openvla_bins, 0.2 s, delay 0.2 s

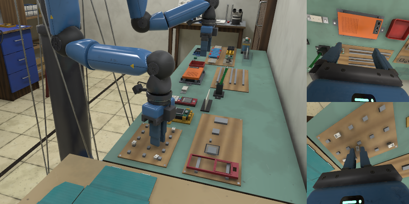R 13 108 756, -2 91 42, 57 -34 75, 17. L 252 -245 1257, -2 91 42, 36 -39 85, 94. Base. Camera 440, 2 -91 -42

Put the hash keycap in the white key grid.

128 129 128 128 128 128 47 128 128 128 128 128 128 255 128 128 128
